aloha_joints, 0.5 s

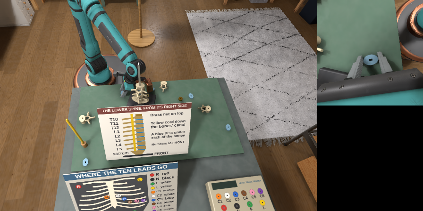R joints -80 -2 121 -23 76 -50, 223 456 25, 33 -29 -90, -66 -75 0, 40. Base. Camera 672 1024 989, -45 -29 -84, -60 80 4
[-1.401, -0.033, 2.115, -0.394, 1.331, -0.873, 0.36, 0.000, 0.000, 0.000]

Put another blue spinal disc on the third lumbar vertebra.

[-1.411, -0.062, 2.061, -0.403, 1.386, -0.959, 0.32, 0.000, 0.000, 0.000]
